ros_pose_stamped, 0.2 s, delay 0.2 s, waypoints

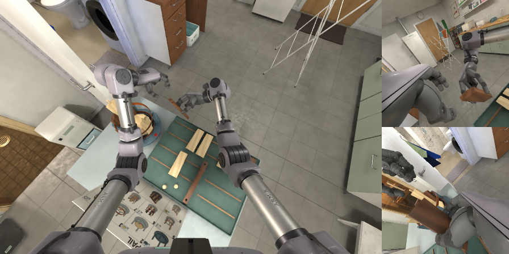R 562 55 229, -64 71 -29, 75 50 -44, 44, tips 14 18 124, 23 76 126, 5 76 125, -12 43 56, -28 40 51. L 599 135 334, 1 -26 -97, -70 69 -19, 50, tips 15 -14 124, 23 -79 126, 5 -80 126, -11 -40 66, -27 -38 59. Base. Head 0 69. Camera 216 0 856, 36 0 -93, 0 -100 0
right_pose: {position: {x: 0.5621, y: 0.0545, z: 0.2286}, orientation: {x: -0.490, y: -0.636, z: -0.108, w: 0.586}}
right_gripper: {position: 0.0438}
right_thumb: {thumb_x: 0.0142, thumb_y: 0.0175, thumb_z: 0.1242}
right_index: {index_x: 0.0231, index_y: 0.0763, index_z: 0.1256}
right_middle: {middle_x: 0.0050, middle_y: 0.0763, middle_z: 0.1253}
right_ring: {ring_x: -0.0118, ring_y: 0.0431, ring_z: 0.0557}
right_little: {little_x: -0.0277, little_y: 0.0399, little_z: 0.0509}
left_pose: {position: {x: 0.5991, y: 0.1351, z: 0.3336}, orientation: {x: 0.373, y: -0.919, z: 0.122, w: 0.044}}
left_gripper: {position: 0.0501}
left_thumb: {thumb_x: 0.0146, thumb_y: -0.0142, thumb_z: 0.1241}
left_index: {index_x: 0.0234, index_y: -0.0790, index_z: 0.1256}
left_middle: {middle_x: 0.0050, middle_y: -0.0797, middle_z: 0.1256}
left_ring: {ring_x: -0.0113, ring_y: -0.0403, ring_z: 0.0656}
left_little: {little_x: -0.0271, little_y: -0.0378, little_z: 0.0593}
base: {forward: 0.0000, left: 0.0000, turn_left: 0.000}
head: {pan: 0.001, tilt: 1.200}

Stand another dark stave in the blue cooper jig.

right_pose: {position: {x: 0.5669, y: 0.0656, z: 0.2377}, orientation: {x: -0.493, y: -0.615, z: -0.118, w: 0.604}}
right_gripper: {position: 0.0280}
right_thumb: {thumb_x: 0.0162, thumb_y: 0.0315, thumb_z: 0.1222}
right_index: {index_x: 0.0222, index_y: 0.0680, index_z: 0.1242}
right_middle: {middle_x: 0.0050, middle_y: 0.0700, middle_z: 0.1236}
right_ring: {ring_x: -0.0116, ring_y: 0.0425, ring_z: 0.0557}
right_little: {little_x: -0.0273, little_y: 0.0392, little_z: 0.0514}
left_pose: {position: {x: 0.5849, y: 0.1125, z: 0.3217}, orientation: {x: 0.333, y: -0.931, z: 0.142, w: 0.040}}
left_thumb: {thumb_x: 0.0147, thumb_y: -0.0142, thumb_z: 0.1241}
left_index: {index_x: 0.0235, index_y: -0.0788, index_z: 0.1256}
left_middle: {middle_x: 0.0050, middle_y: -0.0791, middle_z: 0.1255}
left_ring: {ring_x: -0.0116, ring_y: -0.0408, ring_z: 0.0648}
left_little: {little_x: -0.0273, little_y: -0.0378, little_z: 0.0587}
base: {forward: -0.0006, left: 0.0003, turn_left: 0.001}
